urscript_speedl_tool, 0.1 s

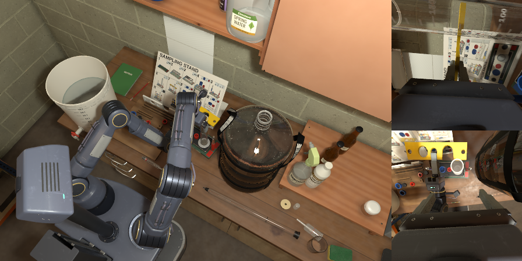R -33 1107 618, 9 99 14, 84 0 -55, 109. L -33 1249 758, 62 0 78, 0 100 0, 8. Base. Camera 1448, -2 89 46, 100 2 0

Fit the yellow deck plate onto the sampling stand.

speedl(in_tool([0.000, 0.000, 0.000, 0.00, 0.00, 0.00]), a=5) # right
rq_move(2) # right
speedl(in_tool([0.114, 0.023, -0.075, 0.00, 0.00, 0.00]), a=5) # left
rq_move(254) # left
set_base([0.000, 0.000, 0.00])
